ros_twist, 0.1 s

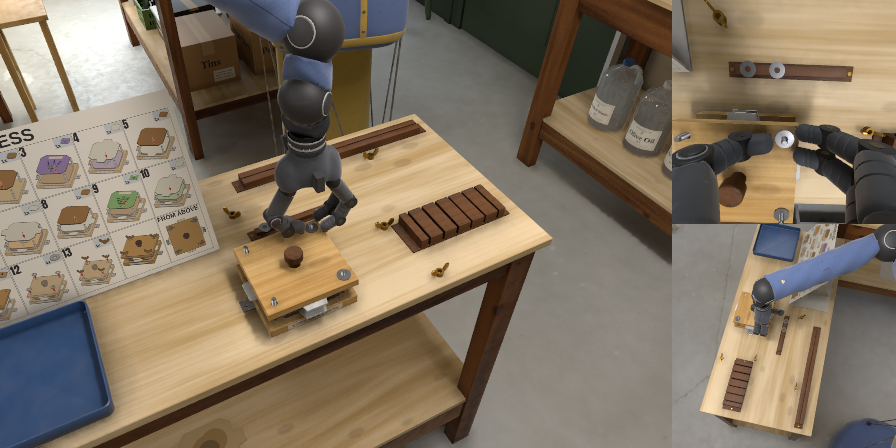R 871 -208 926, -1 0 -100, -25 97 0, 23, tips 0 -23 158, 15 22 161, -15 22 161. Base. Camera 1571 -300 1626, -70 14 -70, 20 98 0

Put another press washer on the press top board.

twist: {linear: {x: 0.000, y: 0.000, z: 0.000}, angular: {x: 0.00, y: 0.00, z: 0.00}}
gripper: {position: 0.027}
thumb: {thumb_x: 0.000, thumb_y: 0.000, thumb_z: 0.000}
index: {index_x: 0.000, index_y: 0.000, index_z: 0.000}
middle: {middle_x: 0.000, middle_y: 0.000, middle_z: 0.000}
cmd_vel: {linear: {x: 0.000, y: 0.000}, angular: {z: 0.00}}
